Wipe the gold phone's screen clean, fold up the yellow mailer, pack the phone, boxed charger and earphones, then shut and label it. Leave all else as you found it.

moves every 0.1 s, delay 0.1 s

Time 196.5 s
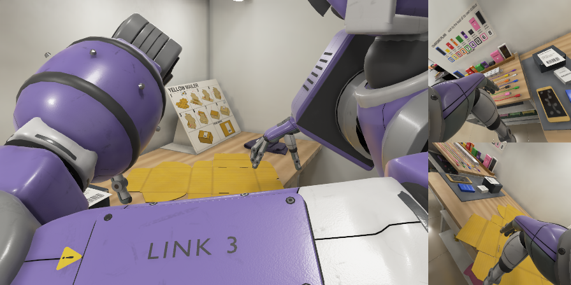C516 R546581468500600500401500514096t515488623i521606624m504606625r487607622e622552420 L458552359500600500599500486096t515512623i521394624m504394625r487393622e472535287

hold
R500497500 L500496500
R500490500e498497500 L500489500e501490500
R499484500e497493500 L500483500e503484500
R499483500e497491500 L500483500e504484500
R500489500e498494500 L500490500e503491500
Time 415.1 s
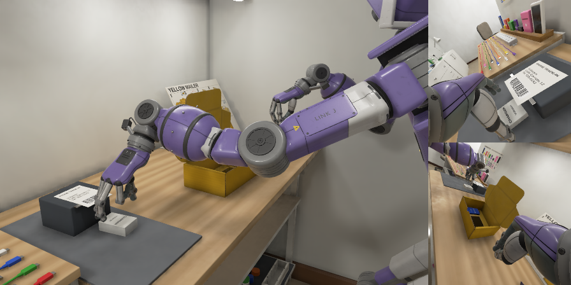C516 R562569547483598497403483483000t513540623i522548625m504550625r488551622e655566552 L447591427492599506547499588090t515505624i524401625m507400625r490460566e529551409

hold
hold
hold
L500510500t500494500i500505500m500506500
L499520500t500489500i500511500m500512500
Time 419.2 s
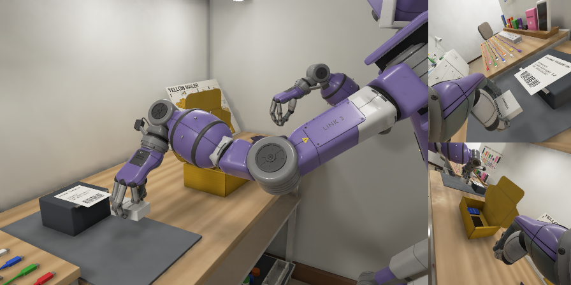C516 R562569547483598497403483483000t513540623i521548625m504550625r488551622e655565552 L456589424491599506547499588045t515485624i524423625m506425625r489458556e533557401

hold
L500499500
hold
hold
hold
L509496511500510500500
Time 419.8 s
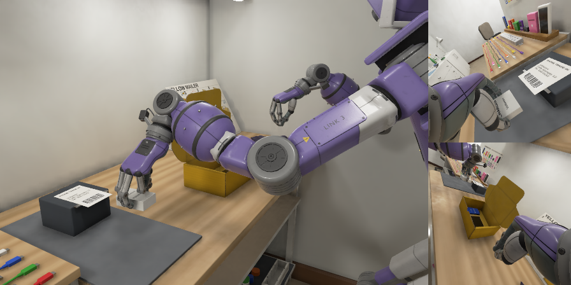C516 R562569547483598497403483483000t513540623i521548625m504550625r488551622e655566552 L459585424492599506547499588045t515485624i524423625m506425625r490457556e533556399

L518493522500519500500
L522493526500522500500
L522493526501523500500
Ri501502500 L521493526501523500500
L521493525500522500500
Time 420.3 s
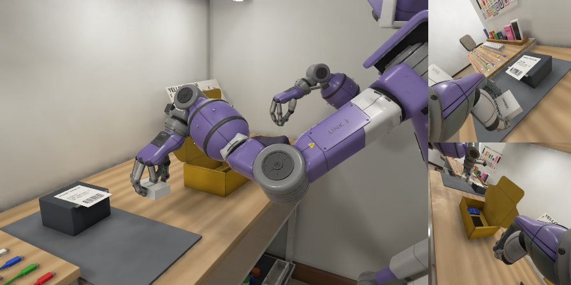C516 R562569547483598497403483483000t513540623i521548625m504550625r488551622e655565552 L467582435493599509572499569045t515485624i524423625m506425625r490457556e536560395

Ri501503500 L521493526500522499500
L522492527500523499500e501499495
L521493528500523500500
L520495529501522500500
L521496532501523499500
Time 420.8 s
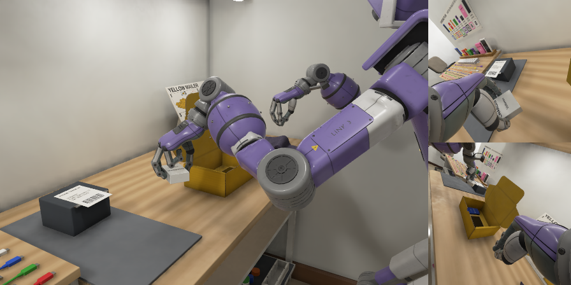C516 R562569547483598497403483483000t513540623i522548625m504550625r488551622e655565552 L479578450497599510594499533045t515485624i524424625m506425625r490457556e537561393

L521496535500523499500
L521497538500523500500
L520499540501522500500
L521500542501522500500e496499517
L520500542500522500500
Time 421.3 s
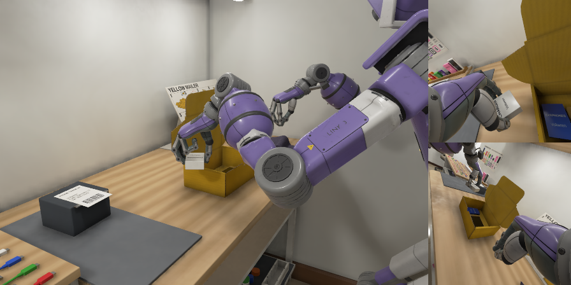C516 R562569547483598497403483483000t513540623i522548625m504550625r488551622e655565552 L491576470502599510600499490045t515485624i524424625m506425625r490457556e537562398

L520500543500523500500
Ri500502500 L519502540501521499500
L516508533501518499500
L512516524501513500500
L507529514500507500500
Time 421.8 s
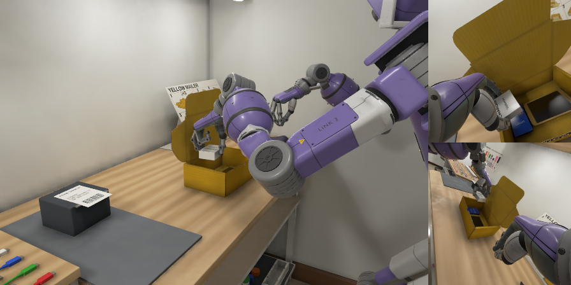C516 R562569547483598497403483483000t513540623i522548625m504550625r488551622e655566552 L501578492507599508588498452045t515485624i524424625m506425625r490457556e536562409

L502539505
L500538501
L500532500
L500523500
L501515499
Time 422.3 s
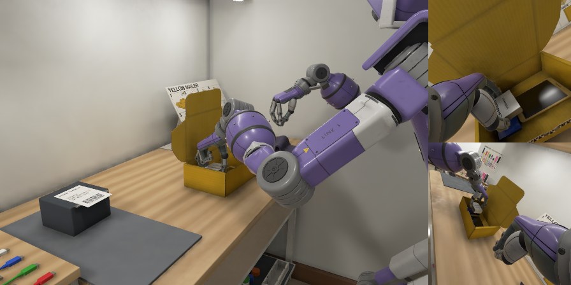C516 R562569547483598497403483483000t513540623i522548625m504550625r488551622e655566552 L503596495507599508585498447045t515485624i524424625m506425625r490457556e541568409

L500508499
hold
L500500500
hold
Lt501488498i500506499m500505499
Lt500496500i500502500m500502500
Lt500501500i500499500m500499500
Lt500501500i500499500m500499500
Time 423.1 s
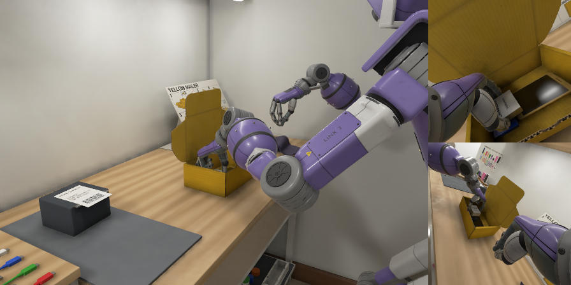C516 R562569547483598497403483483000t513540623i522548625m504550625r488551622e655566552 L503600495507599508585498447048t515486625i524422625m506424625r490457556e542569408

Lt500501500i500498500m500498500
Lt500502500i500497500m500498500
Lt500505500i500494500m500493500r500501502
Lt500510500i500490500m500488500r500501505
Lt500511500i500489500m500487500r500501505
Li500492500r500501506
Lt500503500r500501505
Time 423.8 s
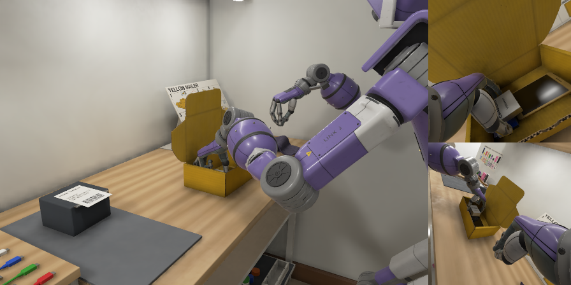C516 R562569547483598497403483483000t513540623i522548625m504550625r488551622e655566552 L503600495507599508585498447072t515497625i524410625m507410625r490459560e542569408

Lr500501504
hold
Lr500500501
Lr500500501
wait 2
Rt501501500i501503501
Rt500490503i502519505m500508503r500497497
Rt500474504i505539504m499526505r502486482
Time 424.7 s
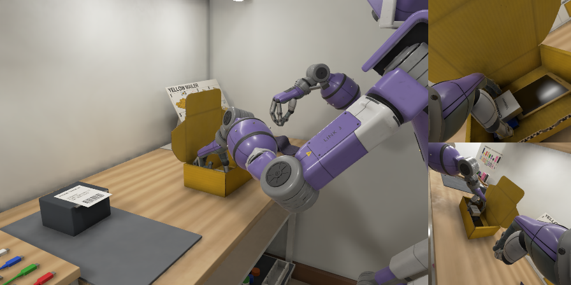C516 R562569547483598497403483483000t513539623i522549625m504550625r488551622e655566552 L503600495507599508585498447076t515499625i524408625m507408625r490460566e542569408

Rt501457501i503549500m501541504r503483461
Rt502462498i501541495m503546498r502493453
Rt502474496i499523495r500503465
Rt501486497i499510497m502516496
Rt500493498r500503495
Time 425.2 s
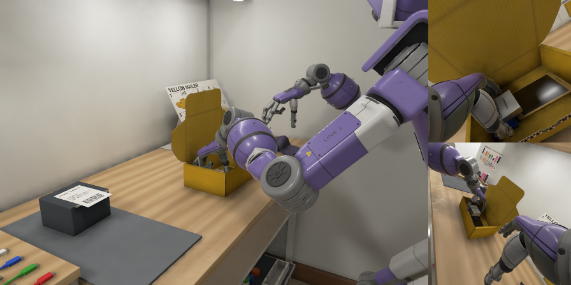C516 R562569547483598497403483483096t515492624i525603625m506603626r490538569e655566552 L503600495507599508585498447076t515499625i524408625m507408625r490460566e542569408

hold
R496501497500497500500t500510502i499493501m500495500 L500488500500500501500t500496500i500505500m500506500e495494500
R489503491500492501500t500512502i499488501m500489500 L500465500499500502500t500490500i500511500m500511500e488486504
R484504487500489501500t500512501i499488501m500488500 L501449500498500502500t500489500i500512500m500512500e484481509
R483505486500488501500t500511500i500489500m500488500 L502445500497500502500t500490500i500512500m500512500
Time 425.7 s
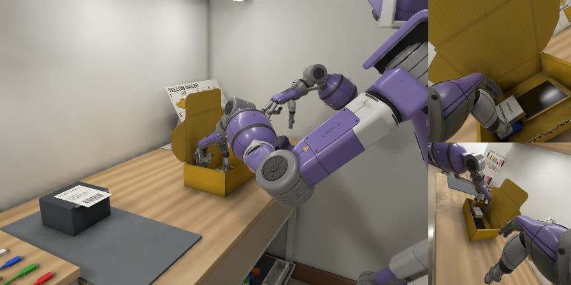C516 R559570545483598495405482476084t515497625i524596626m506598625r490540566e653566552 L503590495505600507585499447062t515492625i524416625m507416625r490460566e540567409

R483504486499488501500t500509500i500489500m500488500 L505445500498500505500t500490500i500511500m500511500
R483504485499488501500t500510500i500490500m500488500 L509445501501500508500t500491500i500505500m500505500
R484504486500488501500t500511500i500489500m500488500 L511447501503500510500t500501500
R483504486500487501500t500509500i500489500m500488500 L511445502504500511500t501491498i499507499m500506498r500500499
R485504488499487501500t500509500i500488500m500488500 L505449508504500510500t500498500i500502500m500502500r501500500
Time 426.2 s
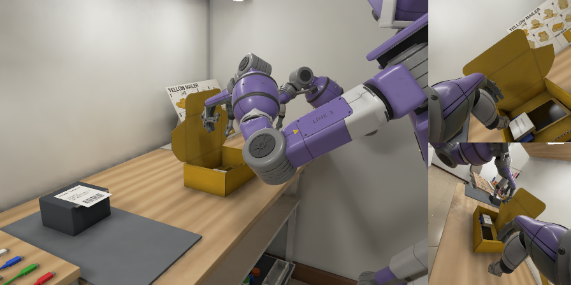C516 R550572537483598491413481454051t515513625i523579626m506579626r490540566e642567551 L506560496491599508584512447041t515482625i524426625m507426625r490460566e533557415

R487504490499488501500t500509500m500489500 L498449516504500510500t500493499i500503499m500503499e489474521
R487506492500491501500t500510500i500494500m500494500 L490455523504500509500t500501501i500498501m500498501r500500501e490473523
R483511491500495501500t500503499i500496499m500497499 L483462530505500508500i500498500e494476524
R480516491500498500500t501515496i499489498m500491497r500500498 L476472533505500508500
R480520493t500502500i500498500m500499500r499500500 L470483533505500507500
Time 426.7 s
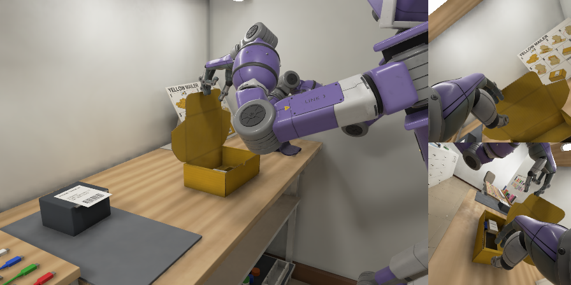C516 R541576531484598487422479440027t515525624i523567625m506567625r490540566e632567549 L501535507474595516581530449035t515478625i524429625m507428625r490460566e528544426

R485517496t501512498i500496499m500496499r500500499 L474493526503500505500
R493508498t500496502i501504501m500504502r500500501 L487498512
Rm500503501
Rt499494501
L500501500501500500500
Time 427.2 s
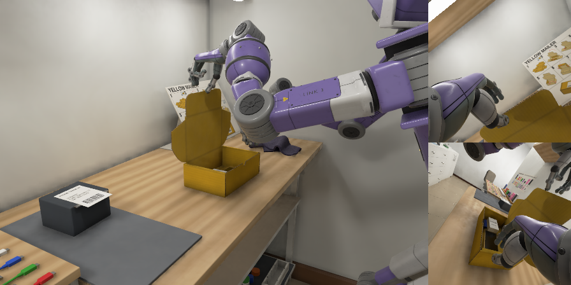C516 R536582529484598487422480440022t515529625i524565625m506566625r490540566e628569546 L493532516469593519579536450035t515478625i524428625m507428625r490460566e528539433

Ri500501500 L500500501e504507504
R500500500 Le512517514
Le519524521
Le523524524
Le525522526
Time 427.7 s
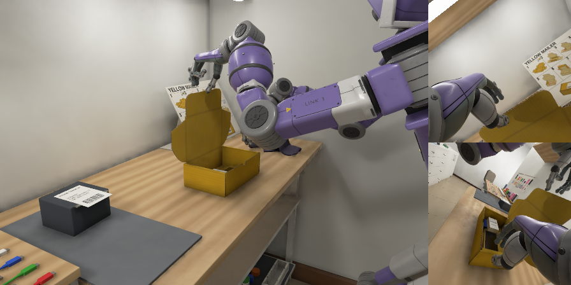C516 R536582529484598487422480440024t515527624i524567626m506567625r490540566e628569546 L493532516469593520579536451035t515479625i524428625m507428625r490460566e532546438

Le527518527
Le529515528
Le531511529
L500501500e527507524
Le514503512
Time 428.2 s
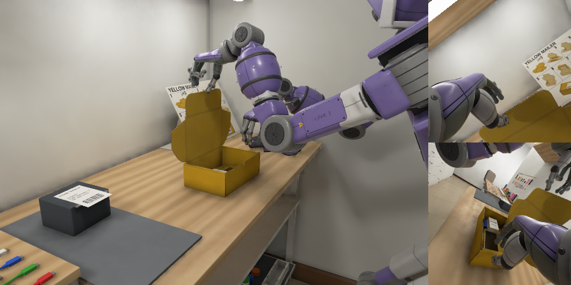C516 R536582529484598487422480440024t515527624i524567626m506567625r490540566e628569546 L493532516470593520579536451035t515479625i524428625m507428625r490460566e547555453

hold
hold
hold
hold
Le493499494
Le481496483
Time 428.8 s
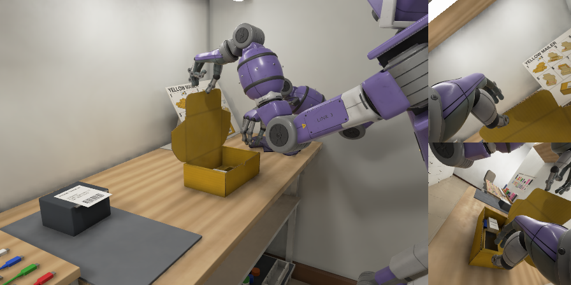C516 R536582529484598487422479440024t515527624i524567626m506567625r490540566e628569546 L493532516469593520579537451035t515479625i524428625m507428625r490460566e551555456

Le474493476
Le473490474
Le475487475
Le476484475
Le481486480
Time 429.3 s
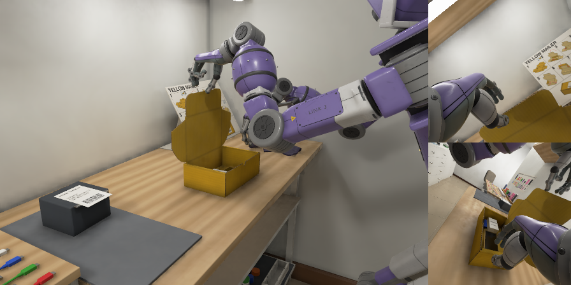C516 R536582529484598487422479440024t515527624i524567626m506567625r490540566e628569546 L493532516469593519579537451035t515479625i524428625m507428625r490460566e539551445

hold
hold
R500507500 L501505500e497500493
R500515500 L501512499e494500487
R500515499 L501515499500501500500e494501485
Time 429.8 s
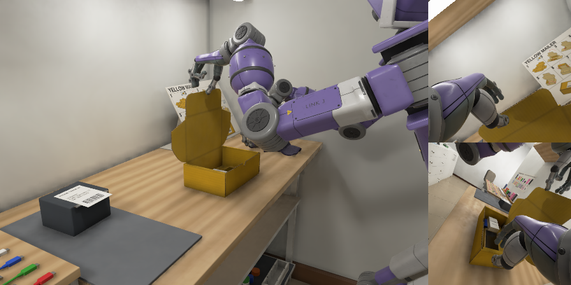C516 R536584529484598487422480440024t515527624i524567626m506567625r490540566e628569546 L493534516469593520579537451035t515479625i524428625m507428625r490460566e534547439

R500511500 L501514499e495501487
R500510500 L501514499e498503490
R500509500 L501514500e501506493
R501509500 L501509500
hold
